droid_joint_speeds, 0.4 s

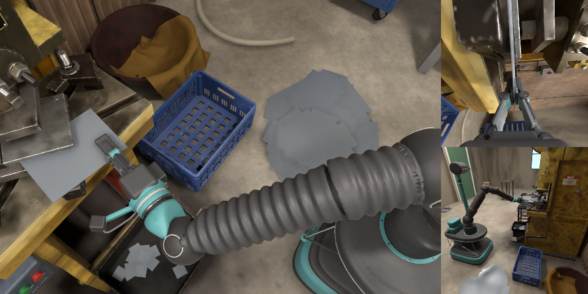R joints -46 33 90 70 -65 39, 708 383 745, 97 -22 3, -4 -2 100, 1. Torso joints 122. Camera 375 523 1332, 24 -40 -89, -81 -58 4

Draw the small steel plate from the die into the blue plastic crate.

[-0.05, 0.05, -0.09, 0.12, -0.11, -0.08, 1.00, 0.000]
